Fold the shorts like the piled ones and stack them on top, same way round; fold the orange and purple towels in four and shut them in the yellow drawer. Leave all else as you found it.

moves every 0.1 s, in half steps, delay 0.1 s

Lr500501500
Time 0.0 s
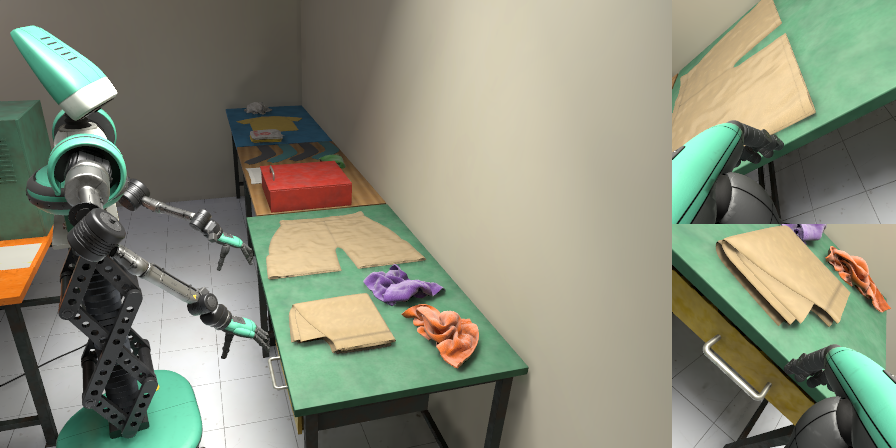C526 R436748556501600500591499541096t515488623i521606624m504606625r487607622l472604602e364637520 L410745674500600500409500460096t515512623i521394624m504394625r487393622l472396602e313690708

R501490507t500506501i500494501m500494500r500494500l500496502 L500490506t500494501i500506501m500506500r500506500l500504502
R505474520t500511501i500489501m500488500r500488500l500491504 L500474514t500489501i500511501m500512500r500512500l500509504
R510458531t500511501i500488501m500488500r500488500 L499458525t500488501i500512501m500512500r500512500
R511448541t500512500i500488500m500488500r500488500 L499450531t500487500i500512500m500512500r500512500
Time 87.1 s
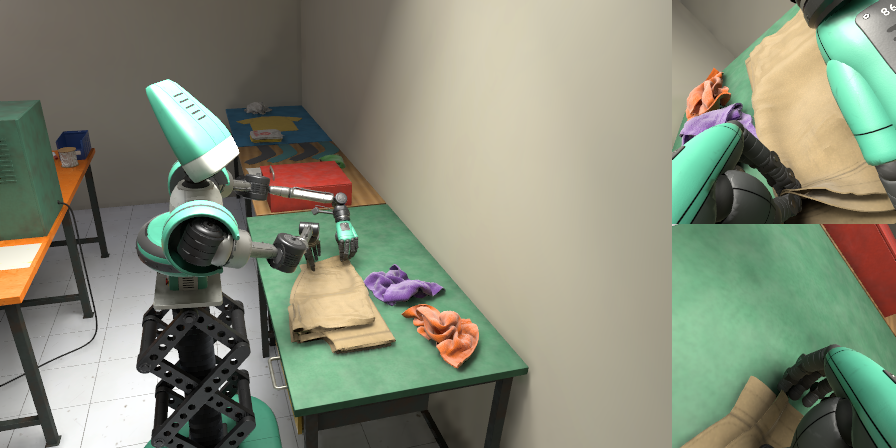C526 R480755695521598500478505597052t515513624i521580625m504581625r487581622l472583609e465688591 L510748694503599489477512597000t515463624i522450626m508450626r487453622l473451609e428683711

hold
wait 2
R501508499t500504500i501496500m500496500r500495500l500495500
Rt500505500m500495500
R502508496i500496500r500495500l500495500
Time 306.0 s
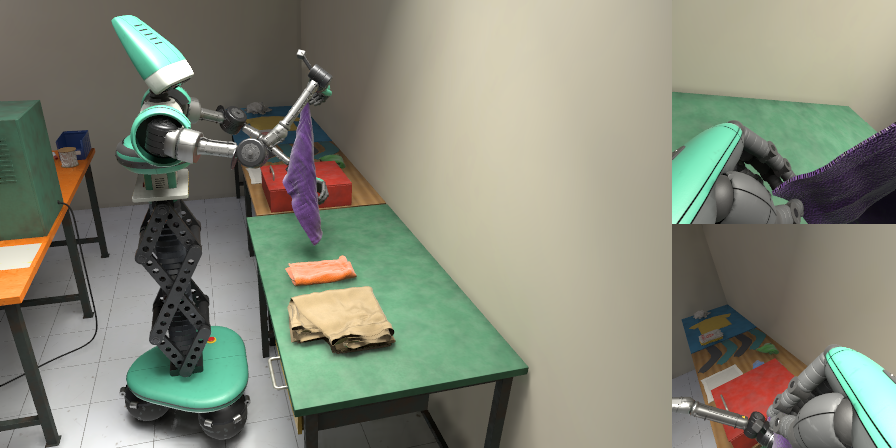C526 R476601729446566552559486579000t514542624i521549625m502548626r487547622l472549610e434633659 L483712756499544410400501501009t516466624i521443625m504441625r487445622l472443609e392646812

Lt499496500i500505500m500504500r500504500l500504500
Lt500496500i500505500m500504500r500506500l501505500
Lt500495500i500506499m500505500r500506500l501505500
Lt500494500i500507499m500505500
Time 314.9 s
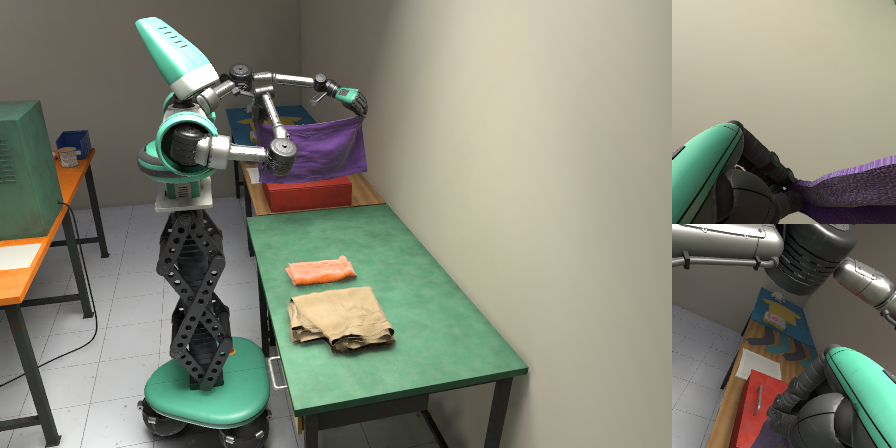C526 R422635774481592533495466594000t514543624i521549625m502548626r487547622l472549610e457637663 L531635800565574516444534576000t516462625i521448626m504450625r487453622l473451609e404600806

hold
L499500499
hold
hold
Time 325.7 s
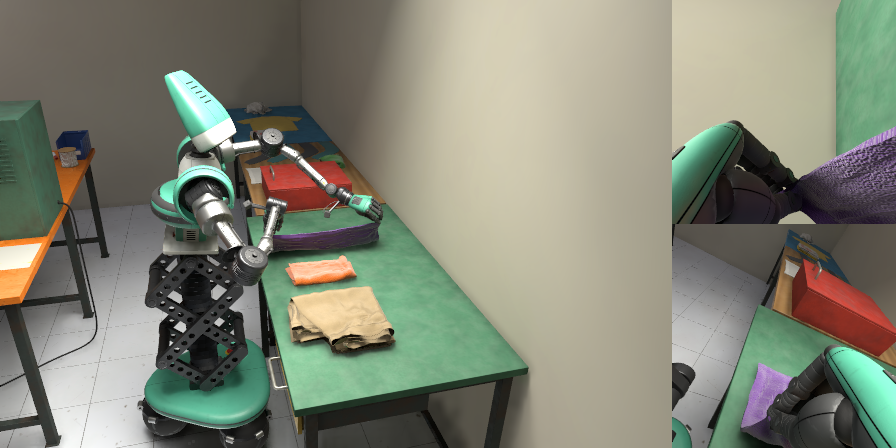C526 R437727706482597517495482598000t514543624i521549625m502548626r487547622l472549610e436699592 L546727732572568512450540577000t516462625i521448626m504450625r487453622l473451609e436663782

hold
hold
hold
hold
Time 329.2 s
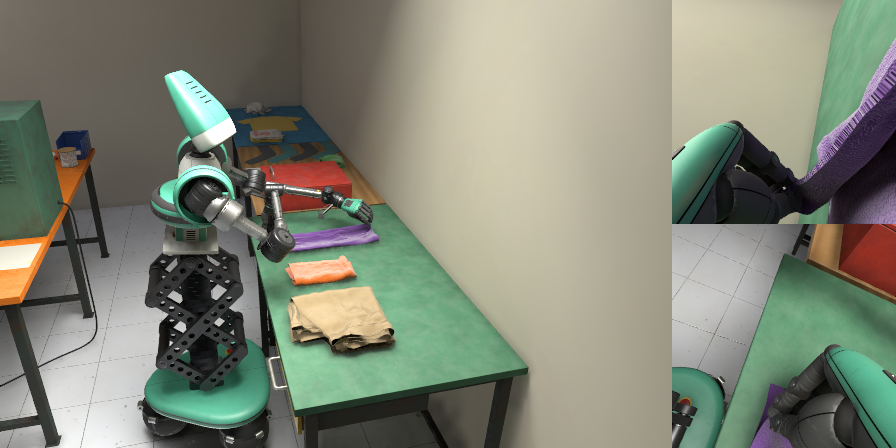C526 R430745742485595473495526596000t514543624i521549625m502548626r487547622l472549610e453712650 L539745768574567495461550577000t516462625i521448626m504450625r487453622l473451609e414709792

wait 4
L501500501
R498504504499500501500 L501504504
R498508510497500500500 L500508508499502499500
R497512517494500500500 L500514514
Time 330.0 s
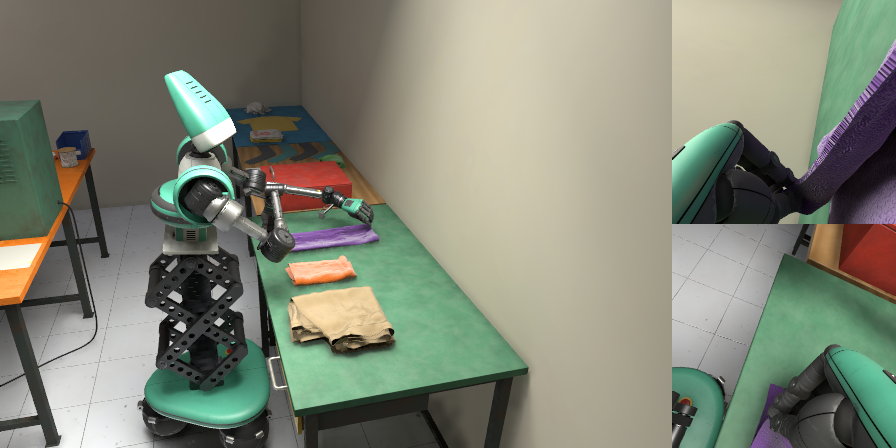C526 R430746743484595473495527596000t514543624i521549625m502548626r487547622l472549610e452712651 L540746768574566494461550577000t516462625i521448626m504450625r487453622l473451609e414709791

R496516523494500500500 L501516516500502497500
R496518523494500500500 L499516517
R495518521496500498500 L497518517499502499500
R494518520496500498500 L497518517497502497500
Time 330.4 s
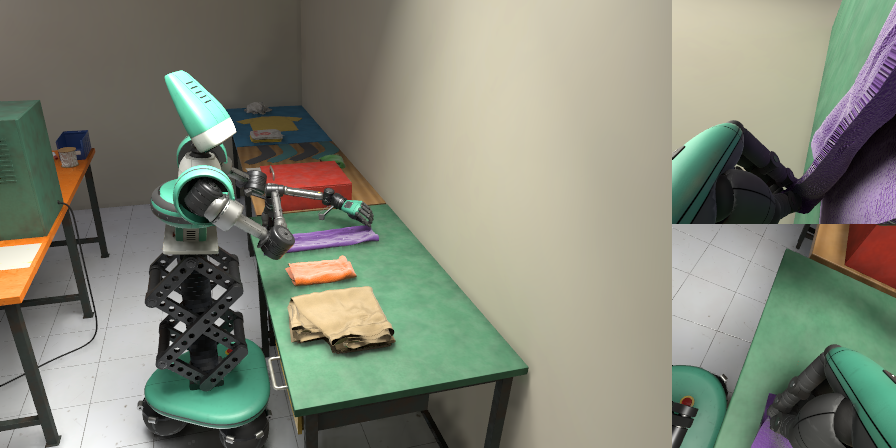C526 R429749747485594469495531595000t514543624i521549625m502548626r487547622l472549610e451712657 L539749772575565493463551578000t516462625i521448626m504450625r487453622l473451609e416710789

R492518518494500500500 L497518517499502496500
R494514514 L498514513
R497510511497500500500 L500508508
R498506504
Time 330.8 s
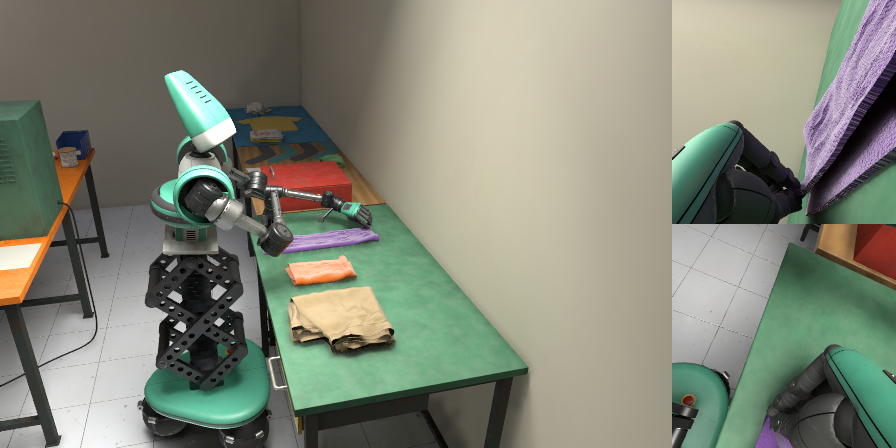C526 R428753750485593466495534594000t514543624i521549625m502548626r487547622l472549610e450712662 L539753775577564491465553578000t516462625i521448626m504450625r487453622l473451609e417710787

L500500503
hold
hold
R498500504503500500500t506534481 L498500504501498499500t504461479r500499500
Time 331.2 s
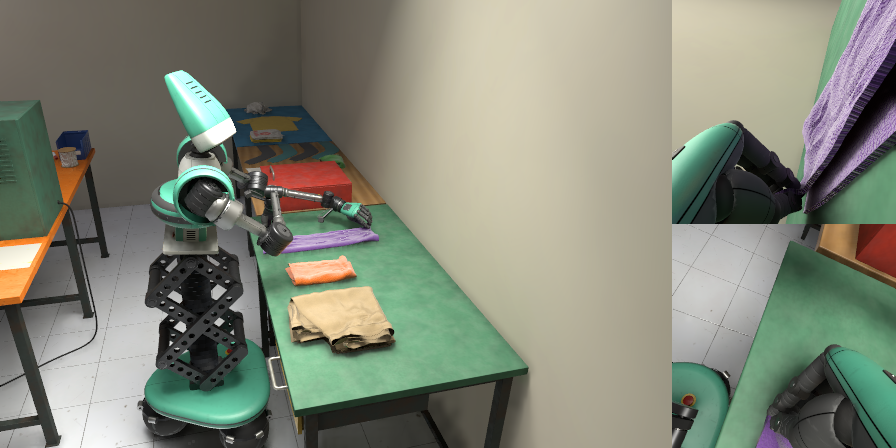C526 R428753751485593465495534594000t514543624i521549625m502548626r487547622l472549610e450712662 L539753775577564491465552578000t516462625i521448626m504450625r487453622l473451609e417710787

R498500507506500500500t504523488i499492496m502495496r500506500l499505500 L497500508503496500500t503472487i499514494m501502498r500494500l499495501
R497500508508500500500t502499498i500506500m502509499r500513501l498515501 L497500511506494500500t500495496i500497498m500490500r500488501l498486501
R495500510511500500500t501483500i501517500m501516500r500520500l499522501 L498498513507492502500t499512499i499485499m500486500r499480500l499479500
R497500511513500502500t500479501i500517501m501516500r500519500l501516500 L497498514507492502500t498516500i498484500m500487500r500485500l500482500
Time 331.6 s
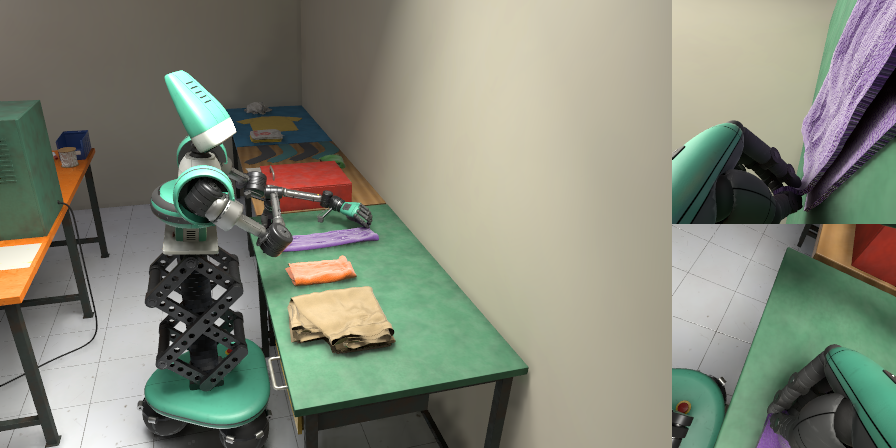C526 R427753753485594471494528596001t515540623i522557626m503557625r487559623l470562611e449713661 L538753778577564497462549578005t516462624i522443625m504441625r487442622l471439610e415710789

R497500511511502500500t500479501i499517499m502516500r501511499 L497498514507492502500t499517500i498484499m500488500r501492499l501491499
R497500511511502500500t500492501i499507500m501508500r500505499l502503499 L497500511507492502500t500507500i500494499m500494500r501495500l501496499
R497500511511500500500t500499500i500502499m501503500 L495500513507492502500i500499500
R497498511513500502500m500499500 L495498513506492500500
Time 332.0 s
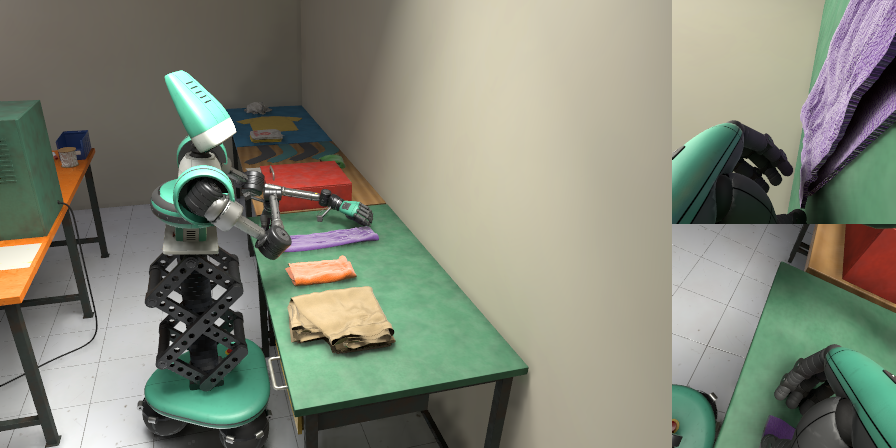C526 R427754756484596479495520598033t515523624i521571625m504570625r487570621l473571610e448715659 L538753781576565505456545578032t515477624i521429625m504431625r488432622l472429609e412710792

R497498511514500500500e502504490 L495498513506494500500t500499500
R497498511513500499500 L497498514506494500500i500501500
R498498513511500500500r500499500 L498498516507492502500
R497498514511500500500 L495498515507494502500
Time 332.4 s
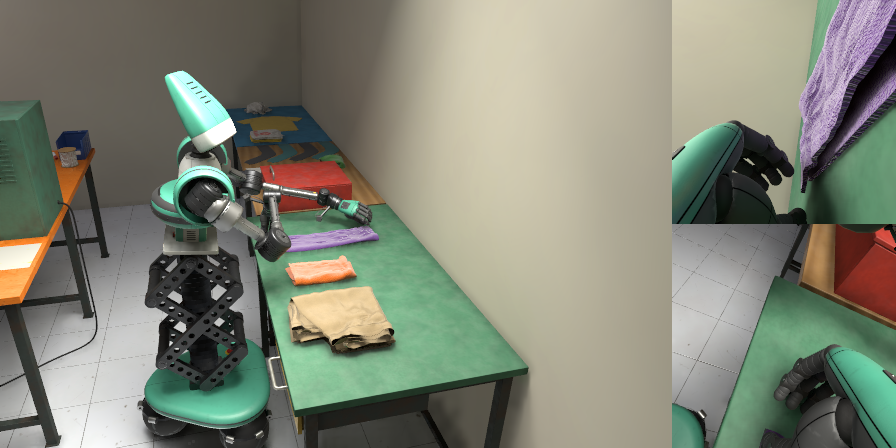C526 R426753759484598488494511599031t515524624i521570625m504569625r487570621l473571610e448716657 L537753784575565512452541577030t515476624i521430626m504431625r488431622l472428609e410710795

R495498513511500500500 L495498515504494502500
R495498510510500502500 L497498511504494502500
R497498508507500502500 L498498507
hold
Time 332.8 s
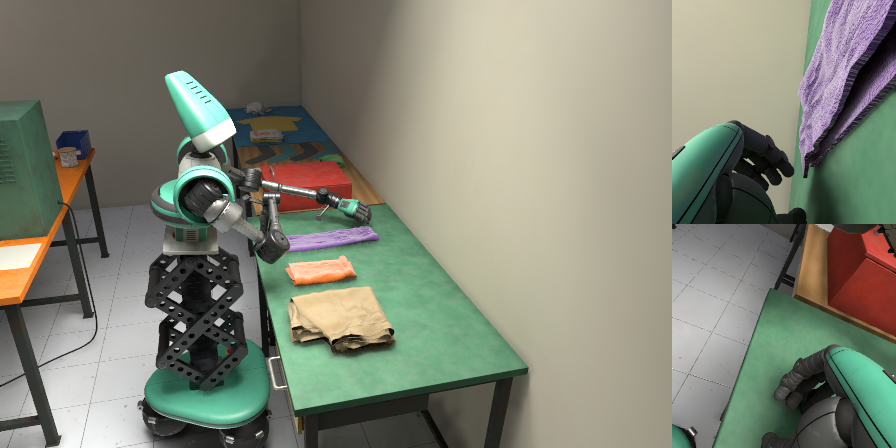C526 R425753761483598495494504600031t515524624i521570625m504569625r487569621l473571610e447717657 L536753787574566517449538577030t515476624i521430626m504431625r488431622l472428609e409709798

hold
hold
hold
Le503490506
Le504480513
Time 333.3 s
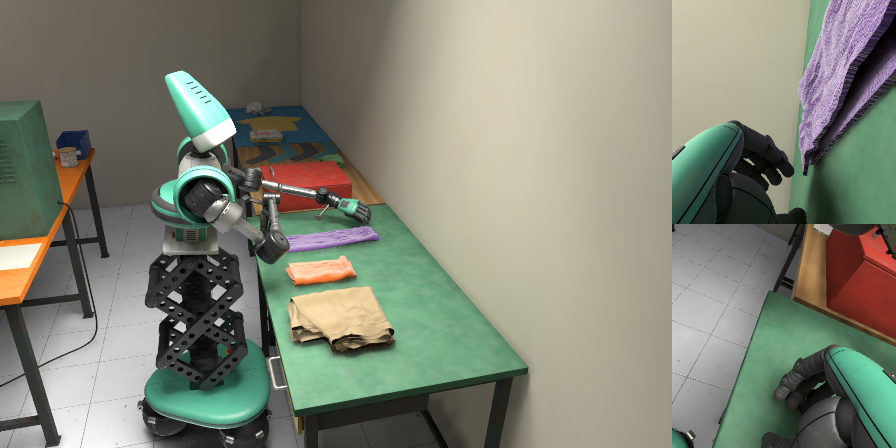C526 R425753761483598495494504600031t515524624i521570625m504569625r487569621l473571610e447717657 L536753787574566517449538577030t515476624i521430626m504431625r488431622l472428609e409708798

Le507474516
Le507474516
Le507474513
Le507476510
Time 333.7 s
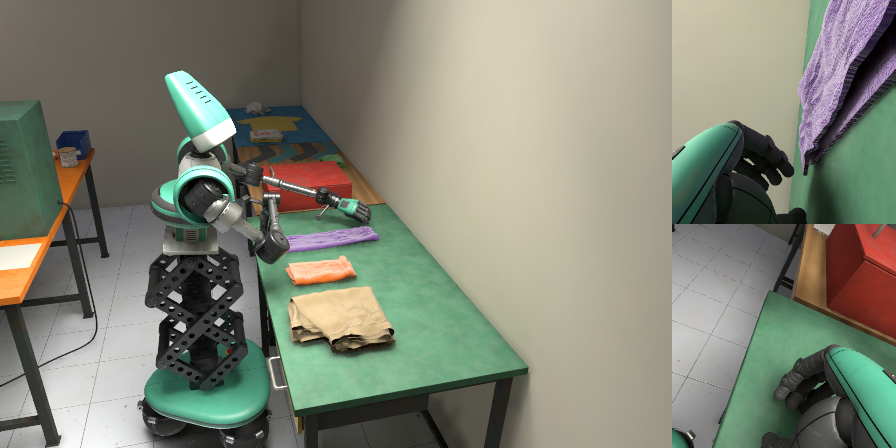C526 R425753761483598495494504600031t515524624i521570625m504569625r487569621l473571610e447717657 L536753787574566517449538577030t515476624i521430626m504431625r488431622l472428609e410703801

Le507478510
Le507480507
Le508480506
Le508478506
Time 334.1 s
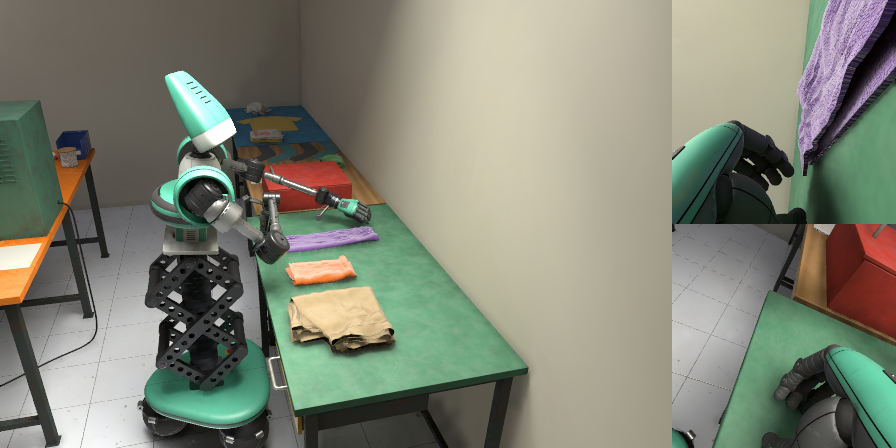C526 R425753761483598495494504600031t515524624i521570625m504569625r487569621l473571610e447717657 L536753787574565517449538577030t515476624i521430626m504431625r488431622l472428609e412698803

L499500501e508480506
Le507480504
Le508478503
Le510478502
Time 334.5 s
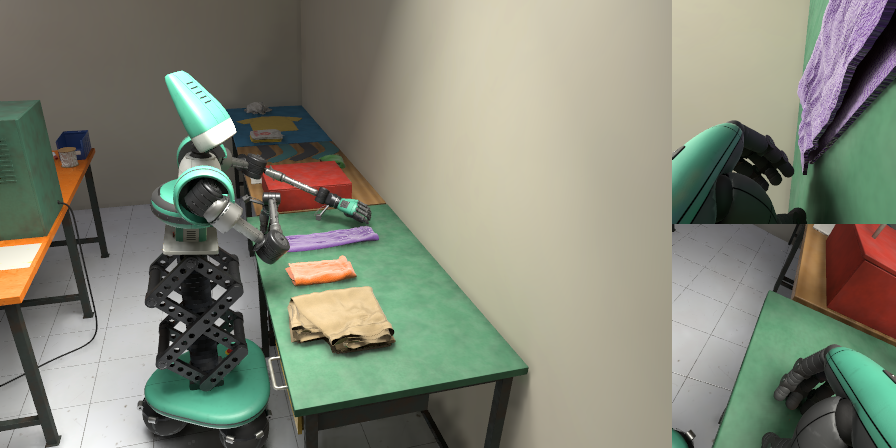C526 R425753761483598495494504600031t515524624i521570625m504569625r487569621l473571610e447717657 L536753787574565517449538577030t515476624i521430626m504431625r488431622l472428609e414694804

Le510478502
Rt500499500i500501500m500502500r500502500l500502500 Lt500501501i500499500m500499501r500498500l500499500e511476500
R504484499503500500500t500493500i500507500m500507500r500508500l500508500 L497484500500500503500t500507501i500494500m500493501r500493500l500493500
R511460498507500499500t500488500i500512500m500513500r500513500l500513500 L493460501t500512500i500488500m500488500r500489500l501489500
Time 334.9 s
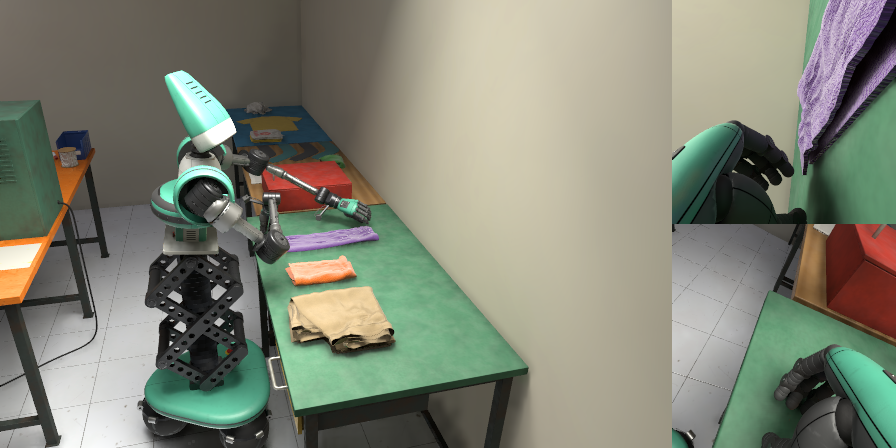C526 R426752761483598496494503600034t515522624i521571625m504572625r487572621l473574610e447717656 L536752787573566517448538577034t515478625i521429626m504429626r488428622l472426609e415689805

R520438495511500500500t500487500i500513500m500513500r500513500l500513500 L489440502498500504500t500516500i500484500m500484500r500484500l500484500
R526426489514500500500 L483428502498500507500t500517500i500483500m500483500r500483500l500484498
R532432484514502500500 L479430501493492510500t500512500
R536446480513506499500 L477440499488482511500
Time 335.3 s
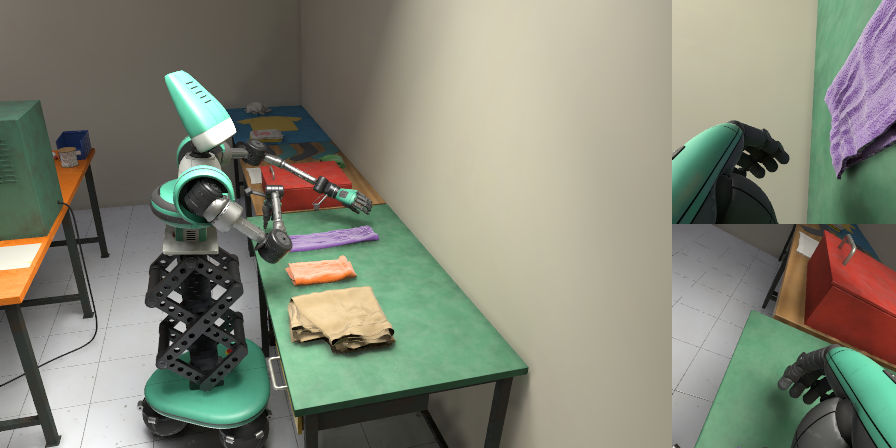C526 R431738760483598506495493600059t515510624i521584625m504584625r487585621l473587610e450714652 L532738788570570517445537575072t515496625i521409626m504409626r488409622l472408608e411678811

R538458476511510495500 L475450496486476511500
R538464470511510495500 L473454495483474511500
R539468463510510496500 L469458496483472511500e460522519
R541472459509510495500 L469458496484472509500e464524514
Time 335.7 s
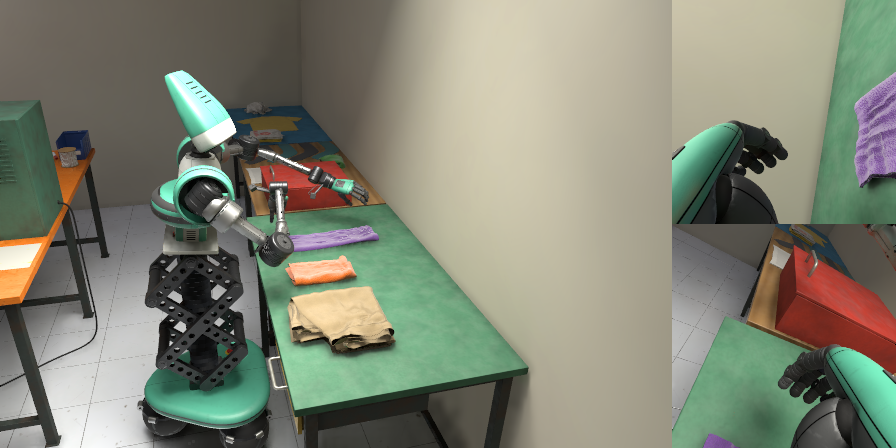C526 R439730754487598515502485599060t515509624i521584625m504584625r487585621l473587610e452713642 L526728787560577521429540558076t515499625i521408626m504408626r488408622l473408608e403678816

R544476456509510495500 L469462496484472509500e470516512
R544478453511512495500 L470466498483472511500e476506509
R544482453511512495500 L468470498483472511500
R544486453509510495500 L468470498484472509500
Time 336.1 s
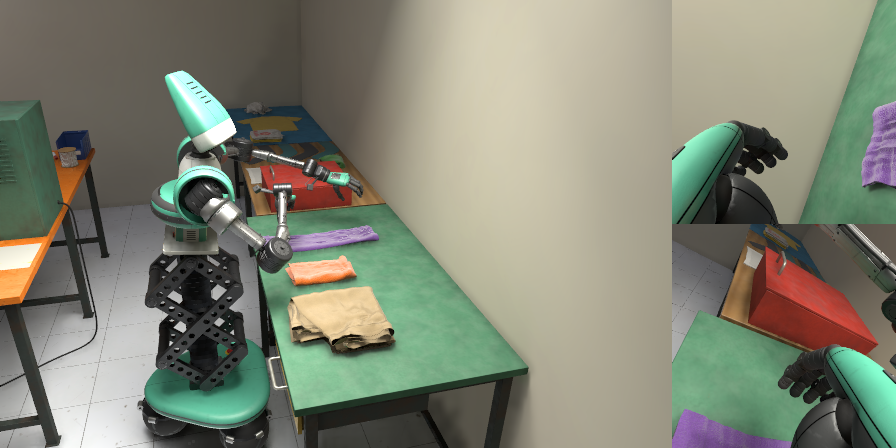C526 R449725744493597524509476597060t515509624i521584625m504584625r487585621l473587610e451712629 L519721787549584522416540537076t515499625i521408626m504408626r488408622l473408608e397680818

R545488452507512496500 L466472499484472509500
R544490450506516495500 L468472498484472509500
R544490450503518494500 L468474498484472509500
R545492449503518494500 L466476499483472508500
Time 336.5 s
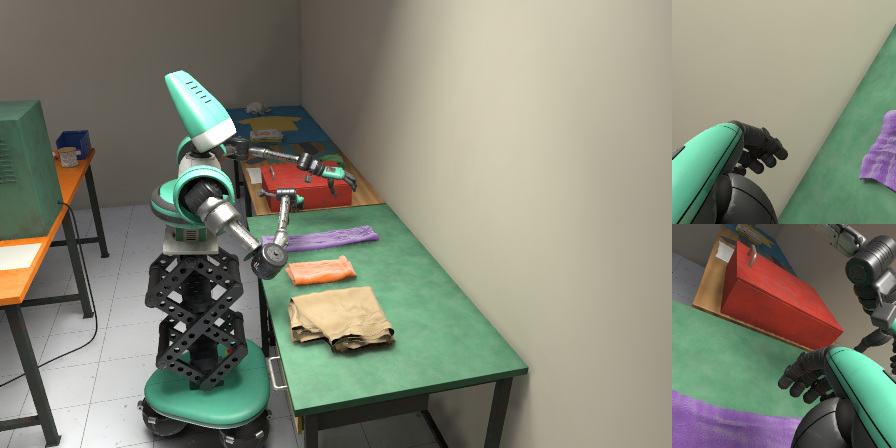C526 R459722734500596529519472594060t515509624i521584625m504584625r487585621l473587610e448710617 L511716786539590520408537513076t515499625i521408626m504408626r488408622l473408608e394679819

R545492449504518496500 L465476500483472508500
R546492446504518496500 L465478500484472509500
R547494442504518493500 L465480500484470509500
R547494439504518493500 L465482500484470509500
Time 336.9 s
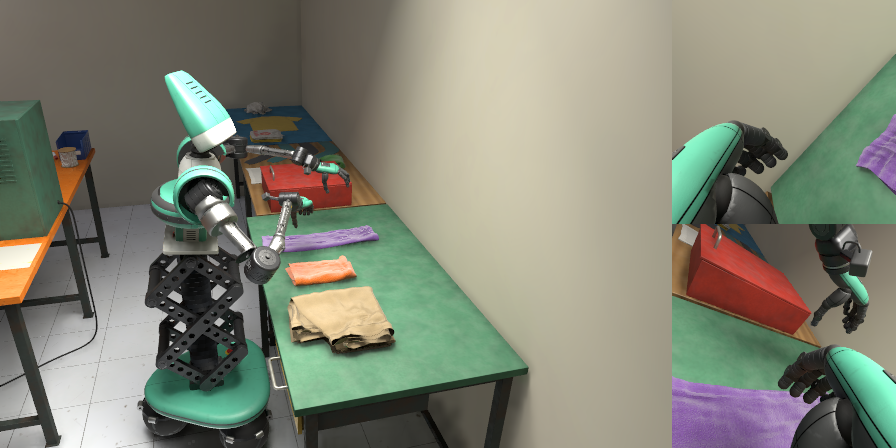C526 R470721722508594532530467590060t515509624i521584625m504584625r487585621l473587610e443706605 L503711786529594516406531488076t515499625i521408626m504408626r488408622l473408608e392678820

R547496439503518494500 L463482502484472509500
R547498439503518494500 L462484500483472508500
R543498446503514494500 L467488500486476508500
R532498459503510497500 L476492501490482507500
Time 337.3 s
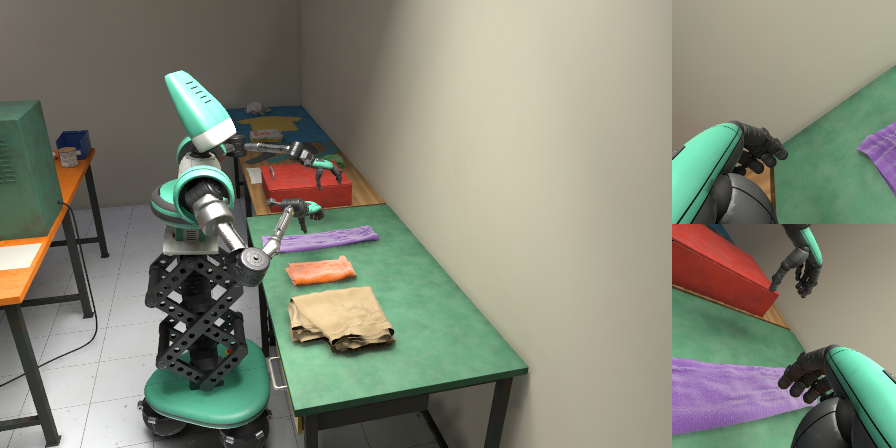C526 R481720708516593533540463584060t515509624i521584625m504584625r487585621l473587610e437701594 L495708786520597509409522465076t515499625i521408626m504408626r488408622l473408608e391677821

R519500477501508499500 L487496501494490503500
R509500492 L494498503499496501500
L499500501
hold
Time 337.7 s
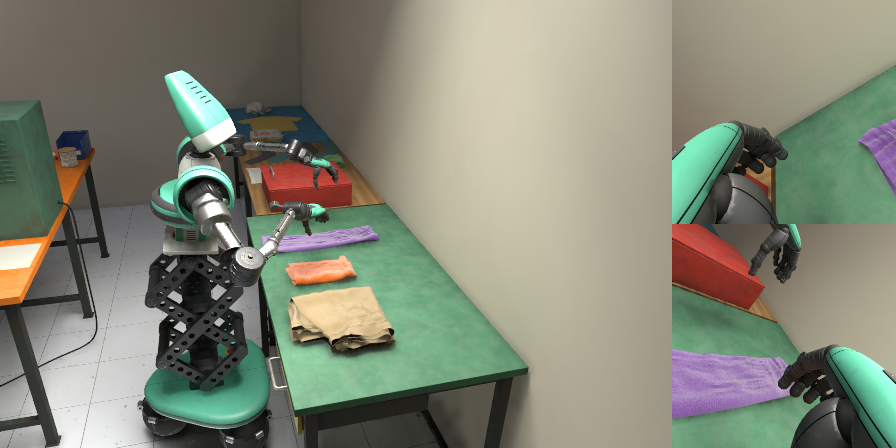C526 R483720706517593534542462583060t515509624i521584625m504584625r487585621l473587610e435699592 L493708787519598508410521461076t515499625i521408626m504408626r488408622l473408608e391677821

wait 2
B500499499
B498498492
B493495479
B488492464
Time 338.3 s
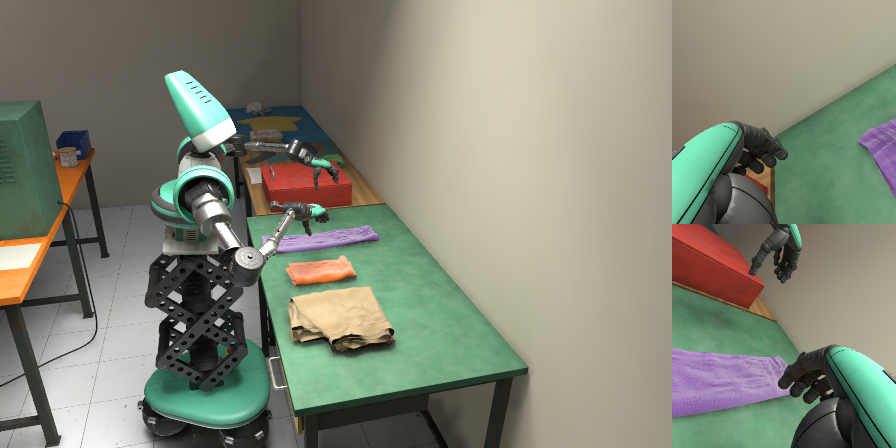C526 R483720704518593533543463582060t515509624i521584625m504584625r487585621l473587610e431699589 L495708784519598508409521463076t515499625i521408626m504408626r488408622l473408608e394677819

B484489451
B481487441
B478485433
B476484428
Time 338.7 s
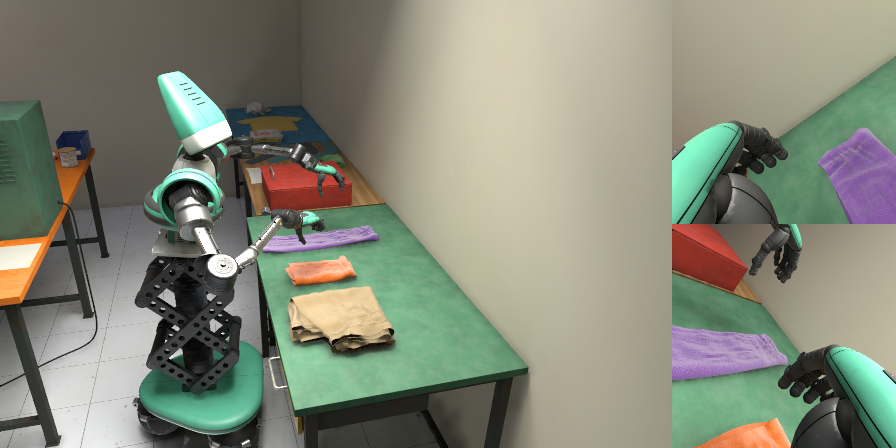C526 R476720681523593530555462574060t515509624i521584625m504584625r487585621l473587610e406699574 L501708758520598505405521477076t515499625i521408626m504408626r488408622l473408608e408677807

B476484426
B476484427
B477485430
B479486436
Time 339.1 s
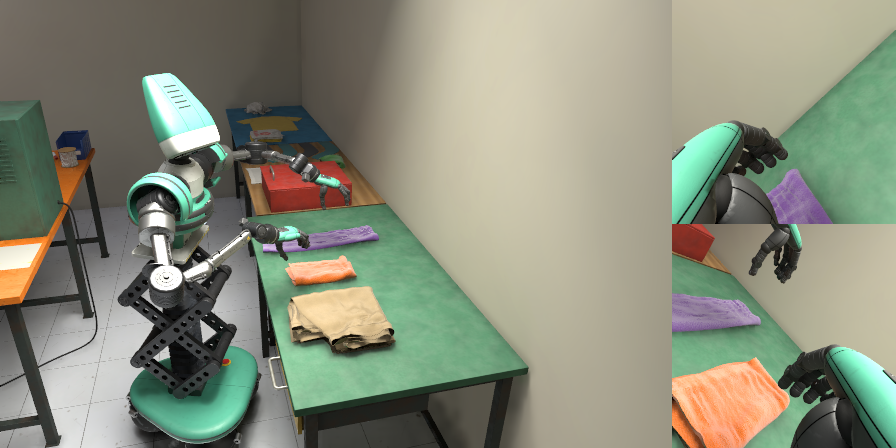C526 R462720649529593524570462561060t515509624i521584625m504584625r487585621l473587610e370699561 L502708719521598500402521499076t515499625i521408626m504408626r488408622l473408608e422677788

B483488446
B486490457
B491493470
B495497484
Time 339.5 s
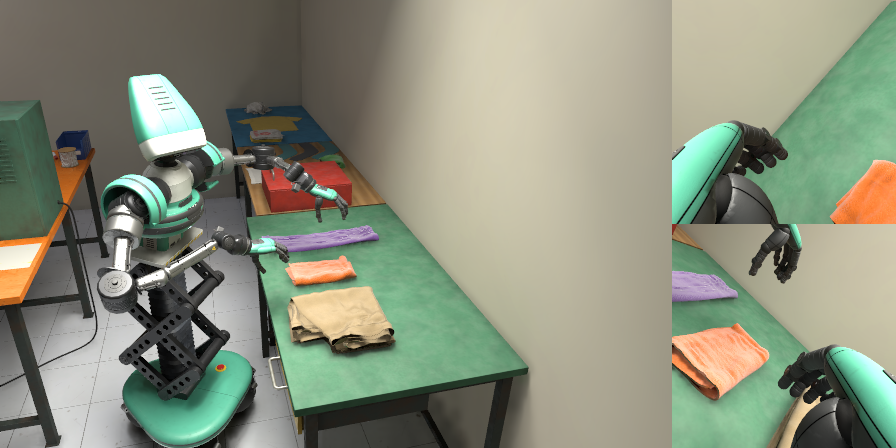C526 R447720629532593520579462548060t515509624i521584625m504584625r487585621l473587610e347699557 L498707692521598497403521514076t515499625i521408626m504408626r488408622l473408608e429677775

hold
hold
hold
hold
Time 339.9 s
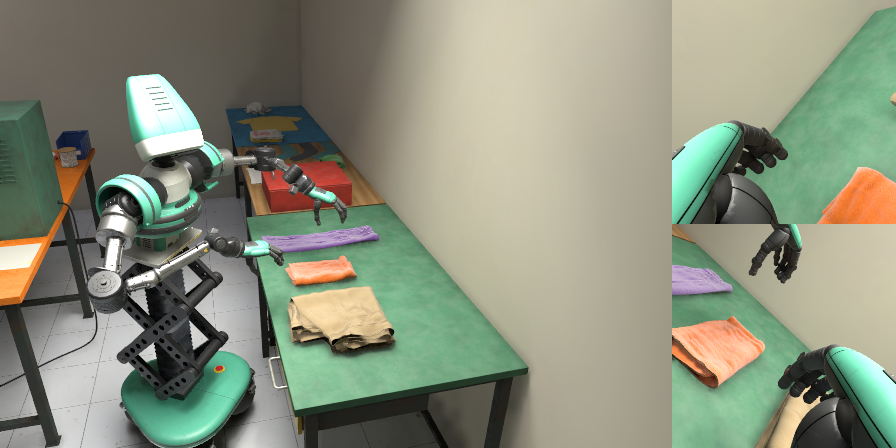C526 R446720629532593519579462548060t515509624i521584625m504584625r487585621l473587610e345699557 L498708691520598497403521515076t515499625i521408626m504408626r488408622l473408608e429677774

hold
hold
hold
R500500497t500502500i500499500m500499500r500499500l500501500
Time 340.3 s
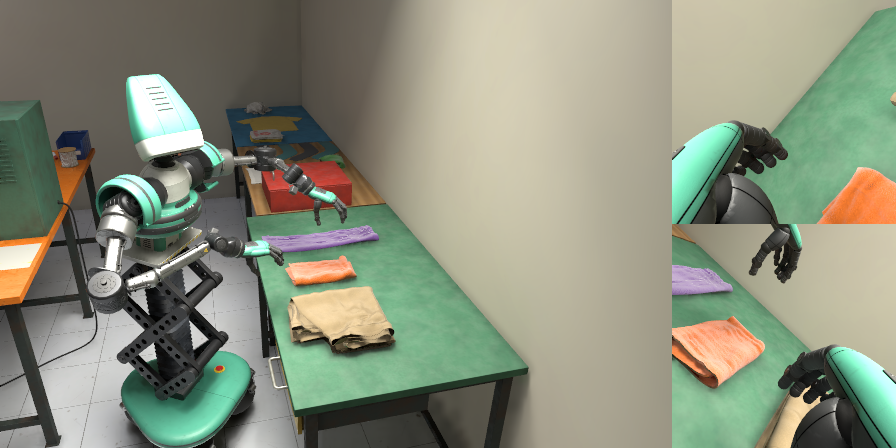C526 R446720629532593519579462548060t515509624i521584625m504584625r487585621l473587610e345699557 L498707691521598497403521515076t515499625i521408626m504408626r488408622l473408608e429677774

R492506480501502499500t500507500i500494500m500495500r500495500l500497500
R484514457503506494500t500506500
R477524437503510492500t500505500i500495500m500495500r500495500
R471532426505510490500t500503500m500499500r500497500l500496499
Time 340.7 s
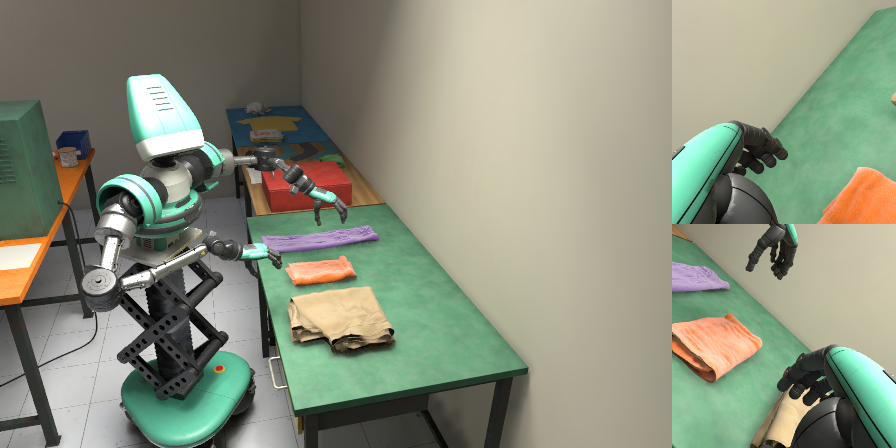C526 R443723620536591519580459544049t515515624i521579625m504580625r487580621l473584610e336693554 L498708691520598497403521515076t515499625i521408626m504408626r488408622l473408608e429677774

R471536423505510490500t501512499i499494500m500497500
R474540426506512492500t500501500i500499500m500499500l500498500
R478540433506512492500t501509499i500494500m500496500l500499500
R482538440503510492500t500494500i500502500m500499500
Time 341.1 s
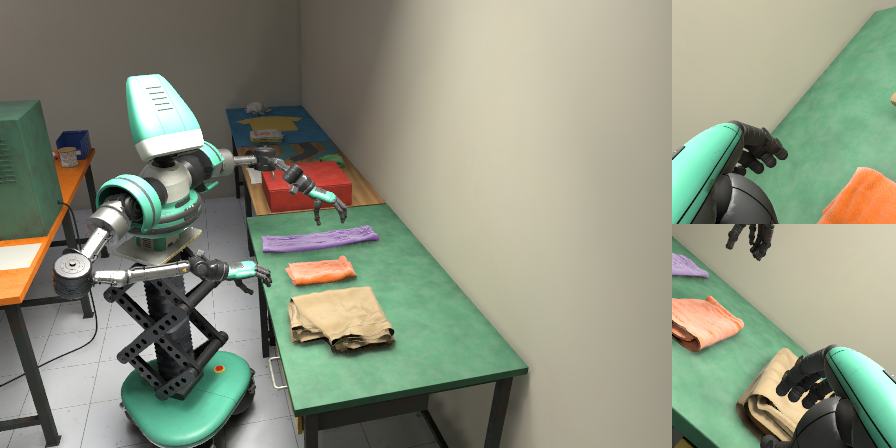C526 R439730606543588520580453537041t515521624i521575625m504578625r487578621l473581609e324679551 L498708691521598497403521515076t515499625i521408626m504408626r488408622l473408608e429677774

R483536450502508493500
R484534460503506494500m500501500
R484534466503506494500
R486536464503506494500
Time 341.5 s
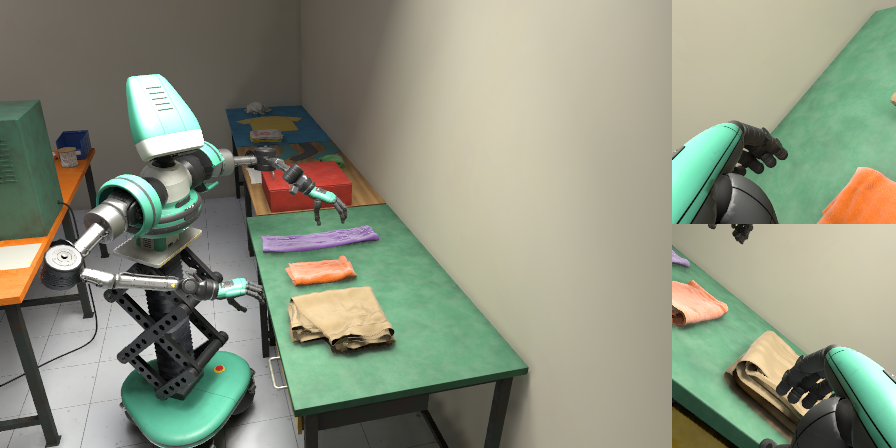C526 R435737596549585519579447531045t515517624i521577625m504577625r487578621l473580609e319679553 L498708691520598497403521515076t515499625i521408626m504408626r488408622l473408608e429677774

R484546454502508493500
R483556447503510492500
R480566447503512492500e469558529
R483572450502510490500e475564532
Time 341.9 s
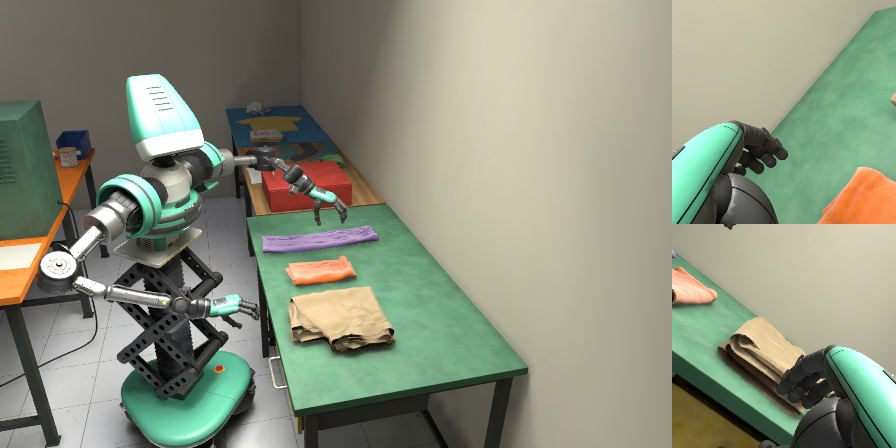C526 R432748586555582518578442525046t515516624i521577625m504577625r487578621l473580609e313688557 L498708691521598497403521515076t515499625i521408626m504408626r488408622l473408608e429677774

R483576453502510490500
R487574457503510492500
R490560469502508493500
R495540480502506496500
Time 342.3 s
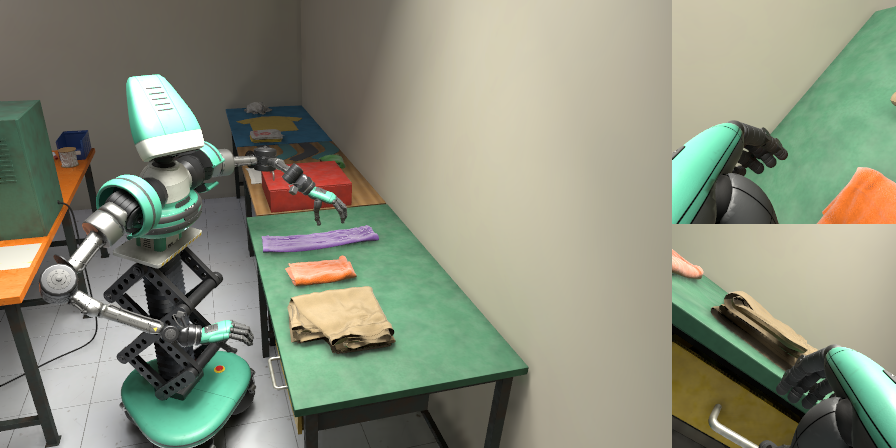C526 R429764576561577516575437519046t515516624i521577625m504577625r487578621l473580609e311700563 L498708691521598497403521515076t515499625i521408626m504408626r488408622l473408608e429677774

R496520490
hold
hold
hold
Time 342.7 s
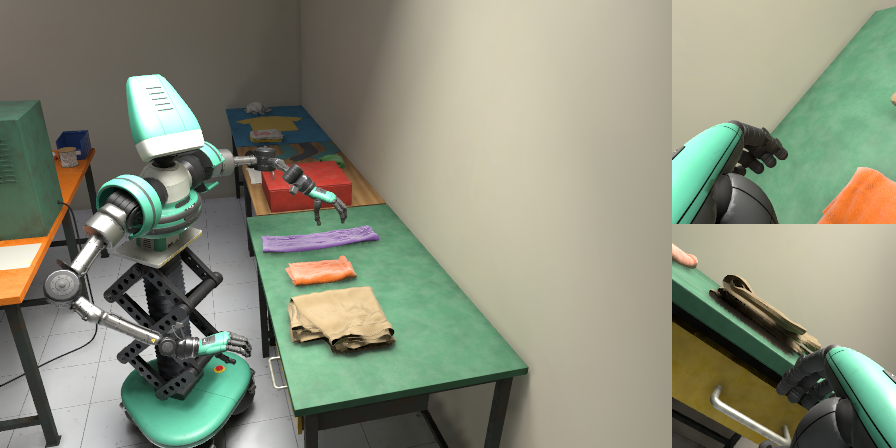C526 R429767574563577515575436517046t515516624i521577625m504577625r487578621l473580609e311702564 L498708691521598497403521515076t515499625i521408626m504408626r488408622l473408608e429677774

hold
hold
R501498499
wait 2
R501500501m500499500
R510504502499500501500t500505500i500496500m500495500r500495500l500495500
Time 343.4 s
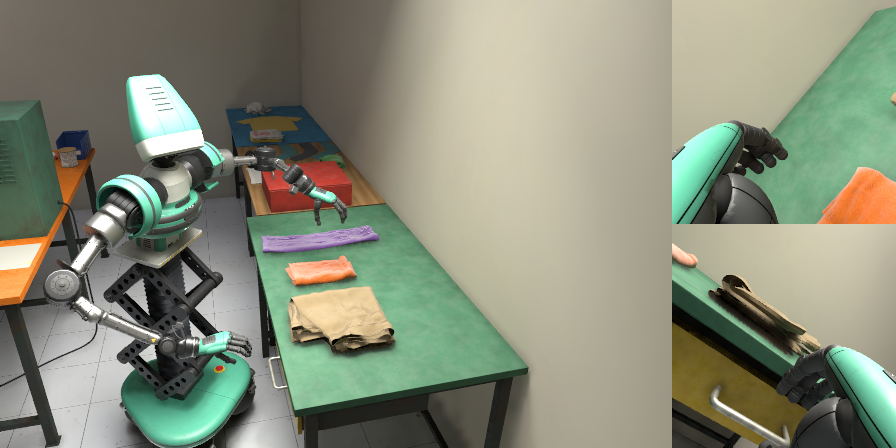C526 R429767574563577515575436517046t515516624i521577625m504577625r487578621l473580609e311702564 L498708691521598497403521515076t515499625i521408626m504408626r488408622l473408608e429677774

R521508502
R531512504498498504500i500496500m500495500r500495500l500495500
R535516505t500503500i500496500m500496500r500495500l500496500
R535520505498498504500t500503500i500496500
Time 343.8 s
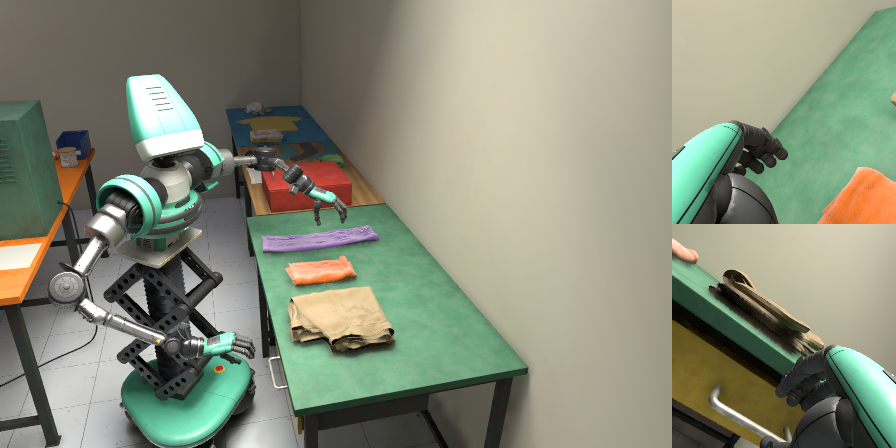C526 R434769575561578514576437518036t515521624i521573625m504572625r487573621l473574609e317704563 L498708691521598497403521515076t515499625i521408626m504408626r488408622l473408608e429677774

R534522507500498506500
R532520505497498506500t500502500i500499500m500499500
R532522505497498506500t500511498i500495499m500497499
R530524505500498506500t499500500i500501500m500499500
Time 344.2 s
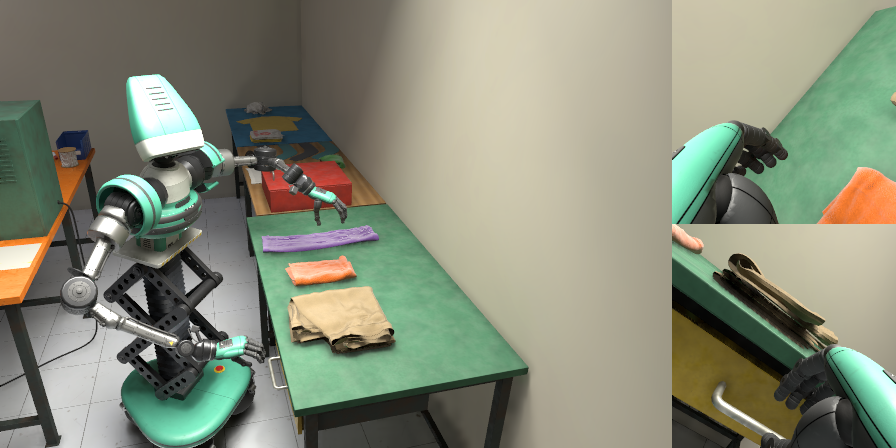C526 R442775576557581514578441520028t516525624i521569625m504569625r487570621l473572609e325708563 L498708691521598497403521515076t515499625i521408626m504408626r488408622l473408608e429677774

R528526507t500507499i500496499m500498499
R527528505500498503500t500496502i500502501m500502501
R525530506t500497501
R524530505
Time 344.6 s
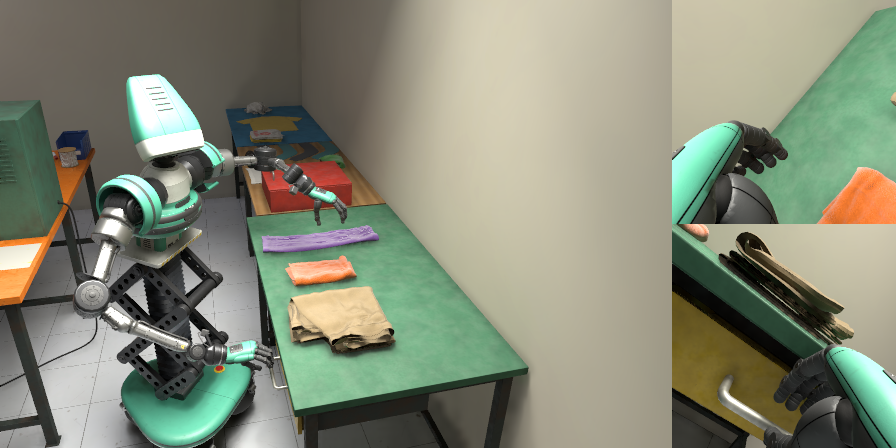C526 R448780577555582515579443521026t515527624i521568625m504568625r487570621l473572609e332711564 L498708691521598497403521515076t515499625i521408626m504408626r488408622l473408608e429677774

R521532508
R515526505
R508518503
R504508502
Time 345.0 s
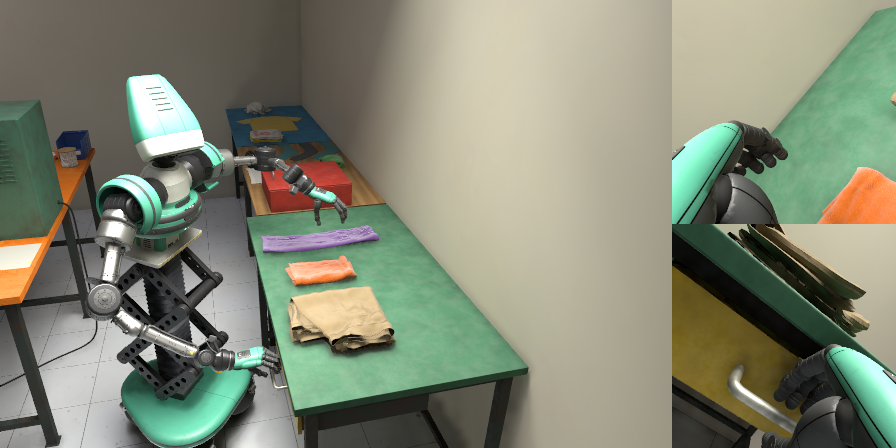C526 R452786578555582515579443521030t515524624i521569626m504569626r487570621l473572609e337715567 L498708691521598497403521515076t515499625i521408626m504408626r488408622l473408608e429677774

R501502501
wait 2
R497502500t500505500i500495500m500494500r500495500l500495500
R496502498
R496502498t500505500i500494500m500494500r500495500l500495500
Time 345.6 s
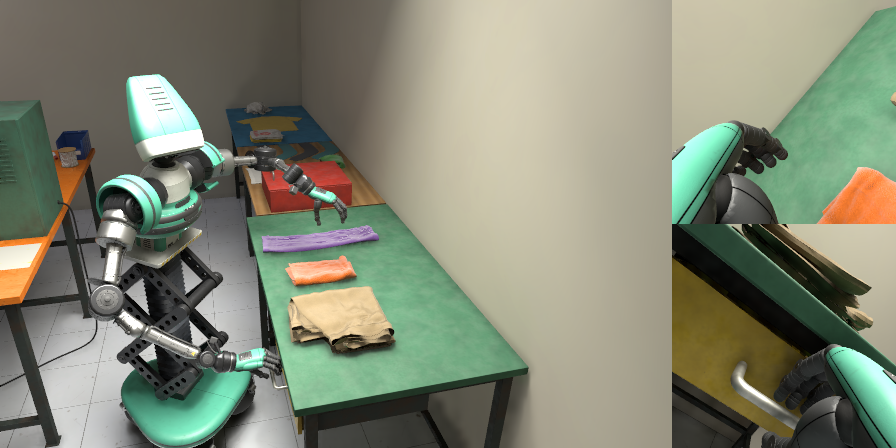C526 R452788579555582515579443521025t515526624i521567626m504567626r487567621l473570609e337716568 L498708691521598497403521515076t515499625i521408626m504408626r488408622l473408608e429677774

Rt500504500i500494500m500494500r500495500l500495500
Rt500504500i500494500m500494500r500495500l500495500
Rt500504500i500494500m500494499r500495500l500495500
Rt500504500i500499499m500499499r500501500l500495500
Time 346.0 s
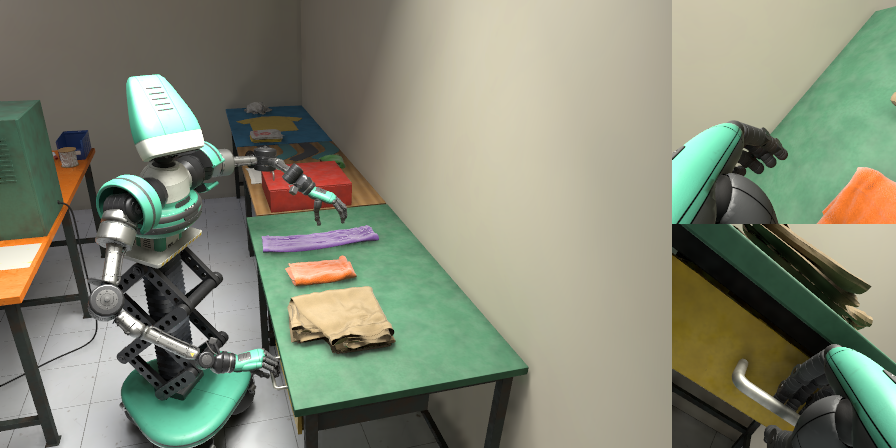C526 R451788579555582515579443521014t515532624i521561626m504560626r487562622l473563609e337716568 L498708691521598497403521515076t515499625i521408626m504408626r488408622l473408608e429677774

Rt500504500l500495500
Rt500504500l500495500
Rt500505500l500499500
Rt500505500i500501500
